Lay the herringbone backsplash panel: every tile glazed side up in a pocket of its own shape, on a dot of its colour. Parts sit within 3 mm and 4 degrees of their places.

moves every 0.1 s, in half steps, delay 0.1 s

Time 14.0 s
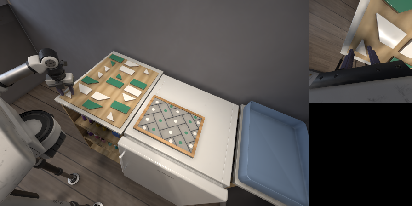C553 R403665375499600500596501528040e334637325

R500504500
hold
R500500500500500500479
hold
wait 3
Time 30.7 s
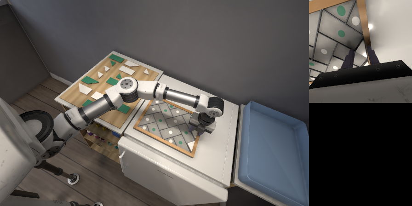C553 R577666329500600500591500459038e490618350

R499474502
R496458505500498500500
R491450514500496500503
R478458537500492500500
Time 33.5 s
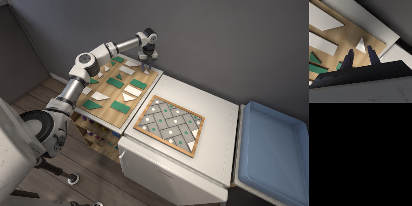C553 R508661438499600500594501534041e439617382

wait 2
R498510499
R496520499500502500500
R498524499
R500522500
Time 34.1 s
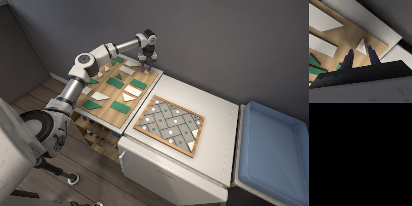C553 R508663438499600500594501533041e438618383

R500516500
R500510500
hold
hold
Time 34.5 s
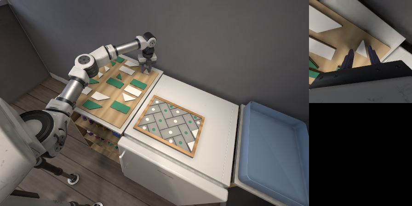C553 R508666438499600500594501533041e437620383

R500500500500500500479
hold
hold
hold
hold
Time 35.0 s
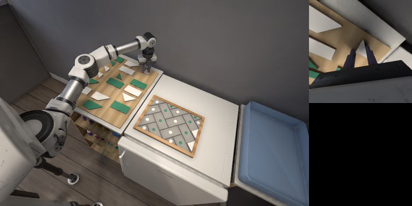C553 R508666438499600500594501533030e437620383

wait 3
R500486500
R501470498
R505454493
R511448487500504500500
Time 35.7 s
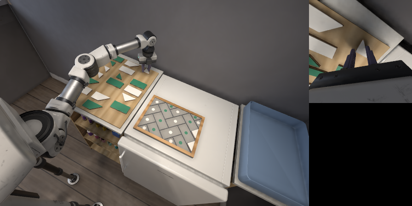C553 R508662437499600500594501533030e438617382

R528456466500508500500
R547470443500514500500
R566484420500520500500
R579494408498522499500
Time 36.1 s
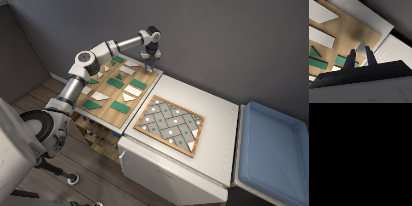C553 R514654430500600500596500527030e440614381

R584498401498524499500
R584500399500524500500
R585500397500524500500
R585500397498524499500
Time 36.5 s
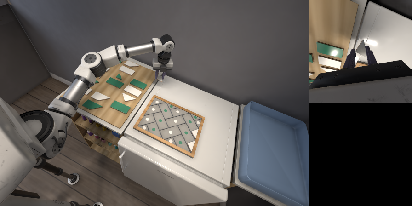C553 R532653409500600500600500510030e449613378

R584500399498524499500
R584500399501524498500
R584502399501524498500
R584504399500524500500
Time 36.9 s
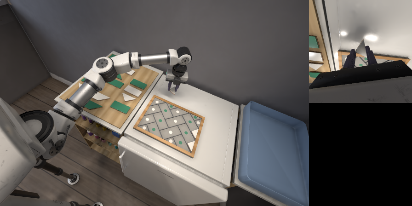C553 R551653387500600500600500491030e463613372

R584510399500524500500
R584514399501524498500
R581520402501524498500
R577524409500522500500
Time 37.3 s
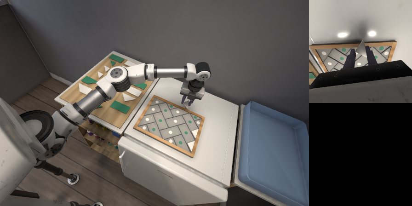C553 R569655365500600500596500473030e481614359

R564524426500518500500
R548518445501514498500
R529510468501508498500
R514504484
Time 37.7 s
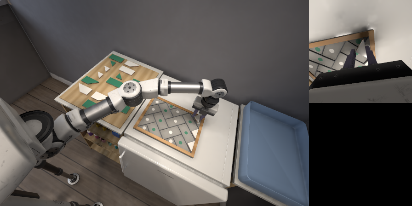C553 R583660348500600500592500460030e494617344

R504502495
hold
R500500500
hold
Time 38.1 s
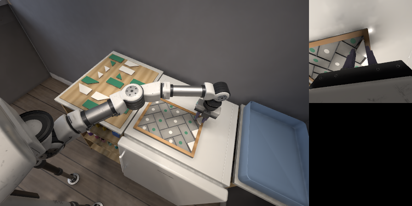C553 R585661346500600500591500459030e496618341

hold
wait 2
R500508500500502500500
R498516499
R498518499
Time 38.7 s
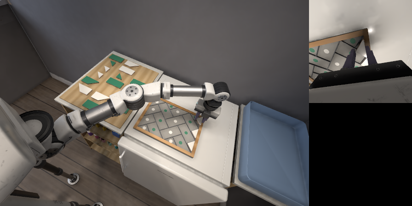C553 R585661346500600500591500458030e496618341

R500514500
R500510500
R500508500
R500506500
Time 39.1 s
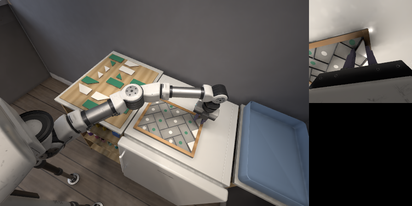C553 R585665346500600500591500458030e495620343

R500506500
hold
hold
hold
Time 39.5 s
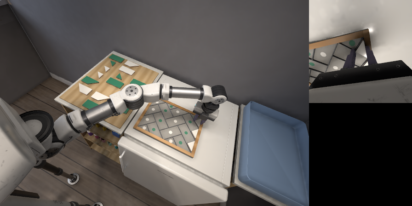C553 R585666346500600500591500458030e495620343

R500500500500500500510
R500500500500500500507
hold
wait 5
R500488500
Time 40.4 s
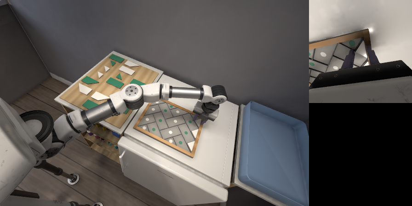C553 R585666346500600500591500458037e495620343

R500472500
R493456502500496500500
R481450506500492500519
R456458516500480500500
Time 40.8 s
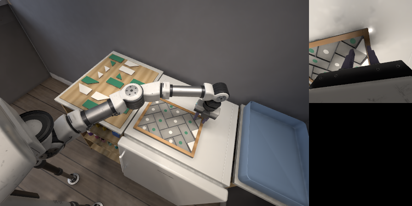C553 R584660346500600500591500459037e495617342

R428472522499468502500
R399486531499456502500
R382496537500448500500
R372498540498444499500
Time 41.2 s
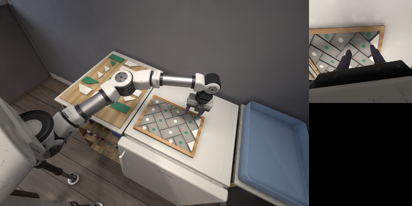C553 R570654351500600500598500481056e481613358

R370500539497442501500
R370502539499442502500e374476558
R370502539499442502500e372478546
R370502539497442501500e372484535
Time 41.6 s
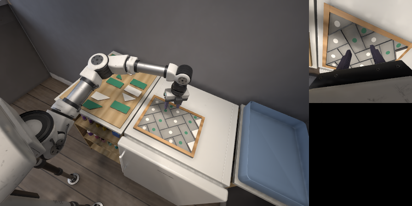C553 R542654359501600501597499523056e454608375

R372504540497442501500
R370508539497442501500
R373514538497442501500
R377520538499444502500
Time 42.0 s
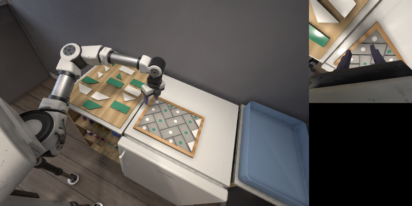C553 R514654368501600500579499562056e424605381

R384524536499448502500
R404522528499458502500
R430518521497468501500
R459512513499480502500
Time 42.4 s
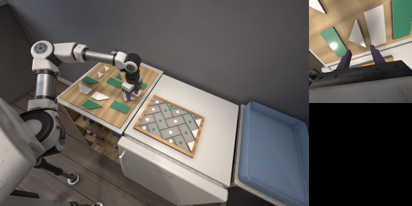C553 R488659376501600500548500588056e396606378

R480506508499490502500
R492502504
hold
hold
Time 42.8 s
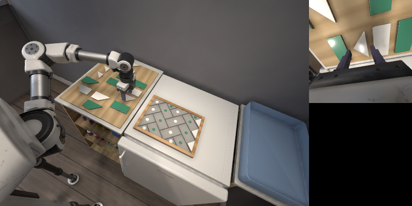C553 R484661377500600499541501591056e393606377

hold
hold
R501510498
R501518498
R500522500
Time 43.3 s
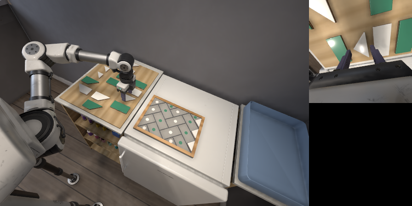C553 R484662377500600499542501591056e393606377

R500520500503500499500
R500516500
R500510500
R500506500
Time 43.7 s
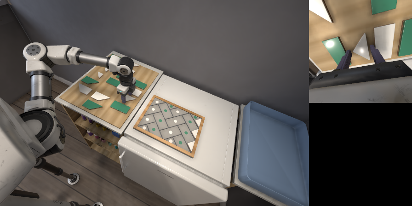C553 R484666377500600500542499591056e393608377

hold
hold
R500500500500500500479
hold
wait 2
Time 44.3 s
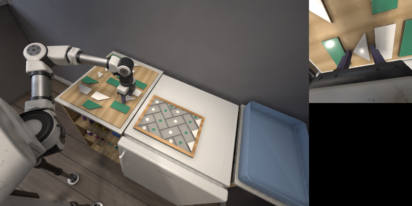C553 R484666377500600500542499591056e393608378

hold
hold
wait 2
R500486500
R500470500
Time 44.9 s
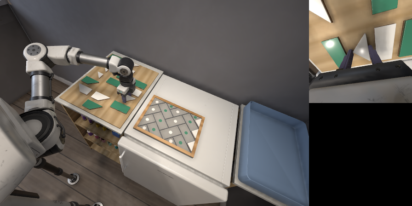C553 R484666377500600500542500591046e393608378

R502456501500504500500
R506448500500510500500
R516456502499526502500
R527470502499542502500
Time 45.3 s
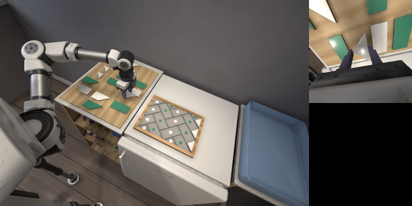C553 R485656377500600500547499588046e394605377

R538486501500558500500
R544494502501568498500
R549498501500574500500
R549500501500576500500
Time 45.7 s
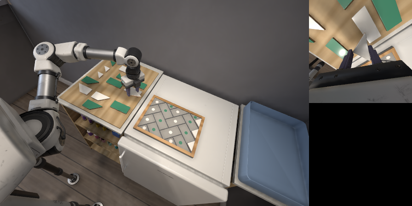C553 R493653377500600500581500558046e402607380

R549500501500574500500
R547500500500574500500
R547500500500576500500
R549500501501576498500
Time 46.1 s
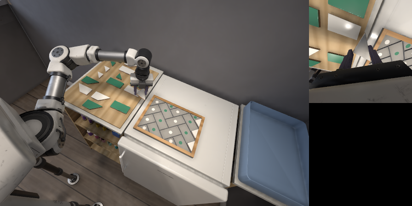C553 R504653377499600499600501505046e414612383

R549502501501574498500
R547504500500574500500e546496498
R547510500500576500500e541486494
R547514500501576498500e542500496
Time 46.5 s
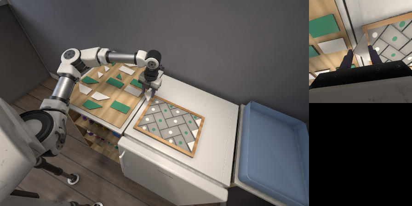C553 R516655378499600499583500444046e427613383

R547522500501572498500
R544526502500566500500
R536522501500556500500
R526518499501542498500
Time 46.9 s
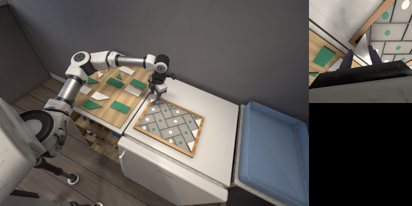C553 R524659378499600499550500414046e435616383

R515512501501526498500
R508506501500512500500
hold
hold
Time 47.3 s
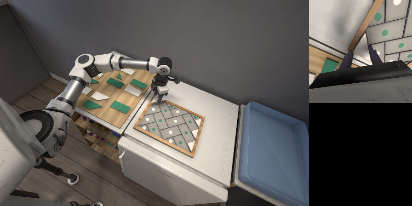C553 R527661378499600499535500406046e438619383

hold
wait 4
R501506498
R501514498
R500516500498502499500
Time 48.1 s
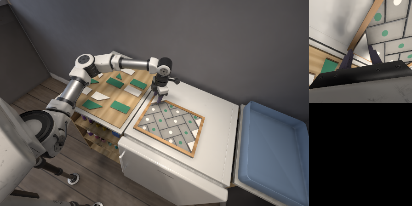C553 R527662378499600500535500406046e438619383

R500514500
R500510500
R500508500
R500506500
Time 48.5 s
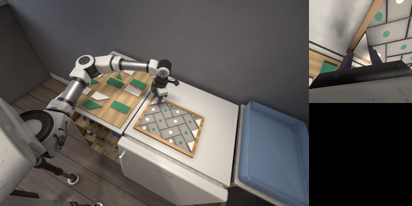C553 R527665378500600499534499406046e438621383

R500504500
hold
R500502500
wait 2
R500500500500500500510
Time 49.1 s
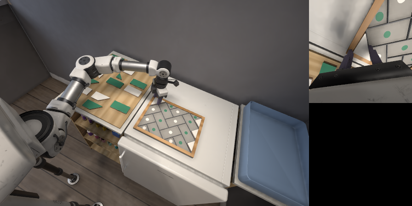C553 R527666378500600499534499406046e438621383

R500500500500500500507
hold
hold
hold
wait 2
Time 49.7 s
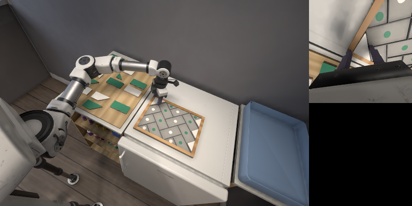C553 R527666378500600499535499406053e438621383

hold
R500488500
R498472499
R494458504500496500500
R485450512500492500486
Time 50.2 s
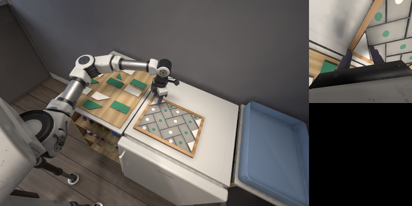C553 R527663378500600499534499406053e438620383

R462456527500480500500
R440470542502468501500
R419486557500456500500
R405496567500448500500
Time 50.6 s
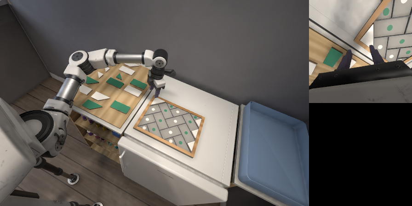C553 R519654383500600500548500412051e431615383

R398500573499444502500
R396500574499444502500
R396500574500444500500
R396500574500444500500
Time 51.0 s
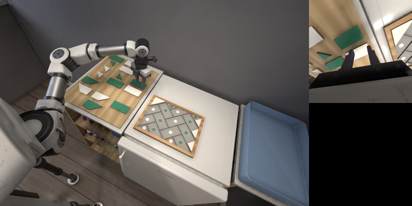C553 R498654399500600499579499439039e410615383

R396502574499444502500
R396506574499444502500
R396510574502444501500
R397514575502444501500
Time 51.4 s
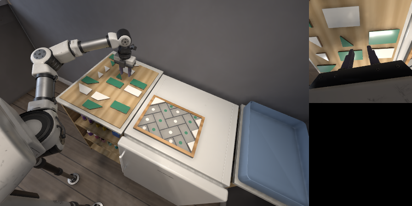C553 R475654415500600499597499477039e393615380

R401520570499446502500
R407522566499450502500
R422522554502460501500
R442518540502470501500
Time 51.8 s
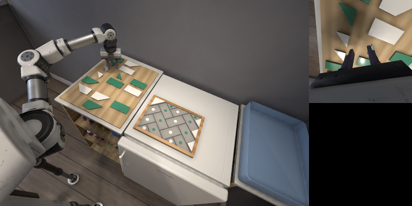C553 R453658430500600499598500518039e382617376

R465510525500482500500
R484504513500490500500
hold
hold
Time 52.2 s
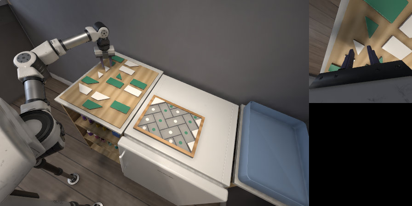C553 R444661436500600499594500534039e379618375

hold
hold
hold
R501510498
R499520497
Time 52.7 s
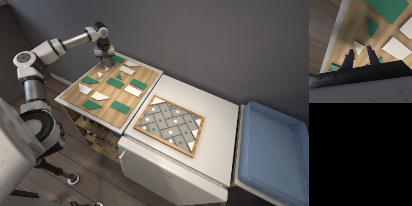C553 R444661436500600500594500534039e379618375

R498524499
R500522500
R500516500
R500510500
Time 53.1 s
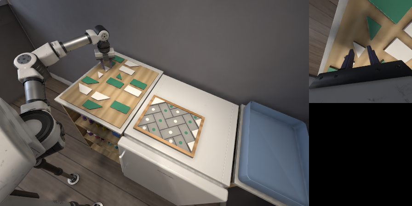C553 R444665436500600500594500534039e379620375

hold
R500502500
R500500500500500500481
hold
hold
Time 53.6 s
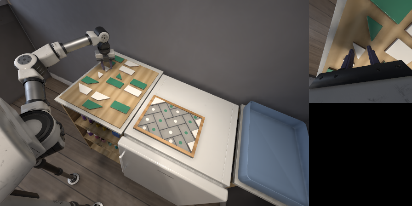C553 R444667436500600500594500534039e378621375

hold
hold
hold
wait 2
R500488500
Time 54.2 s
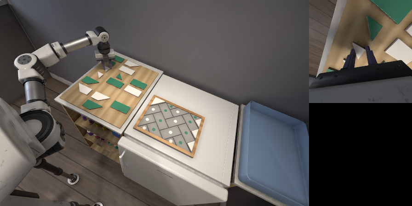C553 R444667436500600500594500534030e378621375

R501472498
R505454493
R510446485500496500500
R525456460499490502500
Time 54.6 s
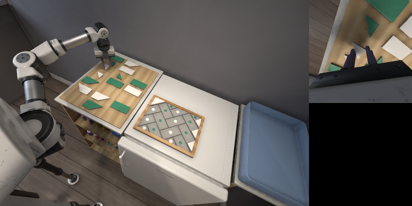C553 R444659435500600500594500534030e379618375

R543470435499486502500
R559484411500482500500
R567494395500476500500
R572500388498474499500
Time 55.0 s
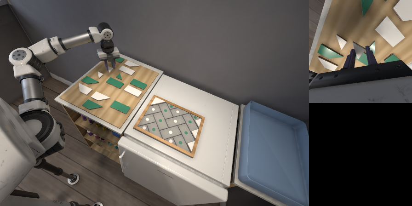C553 R455654419499600500589500545030e379613373

R577500386498476499500
R577500386498476499500
R577500386498474499500
R575500385498474499500e547466507
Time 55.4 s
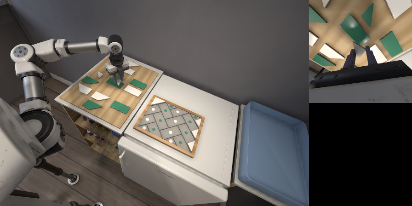C553 R473653392499600500577501563030e386607374

R576502383498474499500e558482515
R575502385498474499500e571498522
R577504386498474499500e582496522
R577510386501474498500e592506523
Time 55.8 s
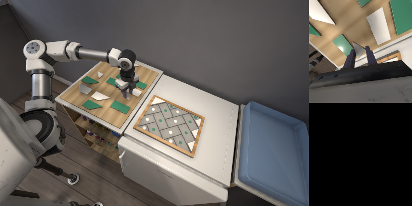C553 R488654370499600500565501576030e396604377

R574516387501476498500e601502516
R572522392498476499500e608514514
R568524397498476499500e608516508
R555524416500482500500e591504497
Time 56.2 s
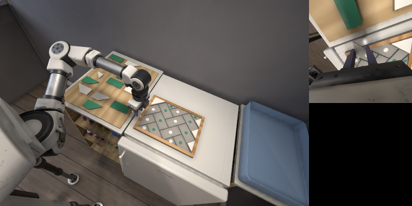C553 R504658346499600500550501587030e418605381

R540518438500486500500
R525510462
R513506481499496497500
hold
